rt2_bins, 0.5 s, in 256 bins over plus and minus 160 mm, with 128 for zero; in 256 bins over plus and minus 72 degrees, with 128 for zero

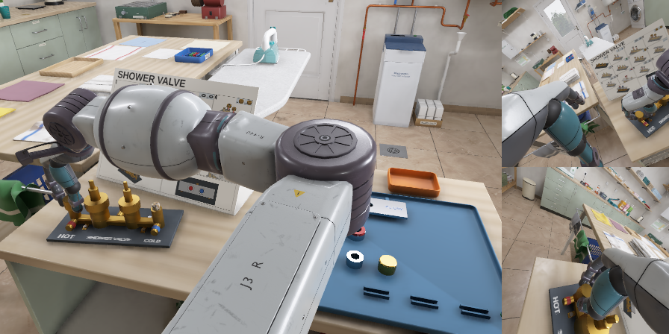R 728 192 69, 0 0 -100, 54 84 0, 21, tips 21 34 152, 34 77 154, 8 75 153. L 673 349 315, 0 0 -100, -100 0 0, 119, tips 21 14 152, 30 -130 154, 6 -130 154. Camera 165 -341 547, 84 19 -51, 22 -98 -1

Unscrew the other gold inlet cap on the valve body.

0 128 128 128 128 128 125 207 126 107 134 130 141 132 128 138 132 128 128 128 128 128 128 0 128 128 128 128 128 128 128 128 128
